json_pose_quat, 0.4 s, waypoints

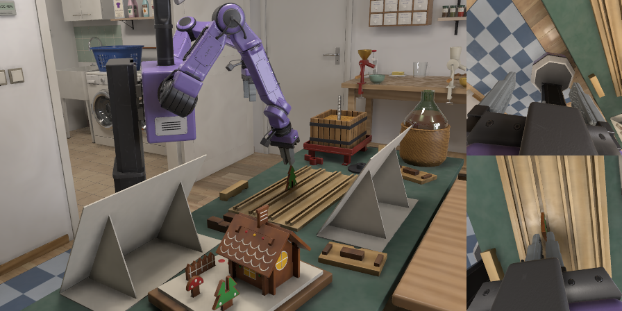R 470 -217 134, 26 21 -94, 65 -76 1, 11. L 423 164 310, 0 -1 -100, -1 -100 1, 94. Camera -14 -1664 625, 18 94 -29, 98 -20 -4
{"right": {"position": [0.470, -0.217, 0.134], "rotation": [0.052, -0.923, -0.344, -0.162], "gripper": 0.011}, "left": {"position": [0.423, 0.164, 0.310], "rotation": [0.003, 1.000, -0.006, -0.001], "gripper": 0.094}}

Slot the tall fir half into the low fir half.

{"right": {"position": [0.470, -0.218, 0.134], "rotation": [0.055, -0.923, -0.344, -0.162], "gripper": 0.007}, "left": {"position": [0.423, 0.164, 0.309], "rotation": [0.003, 1.000, -0.007, -0.001]}}
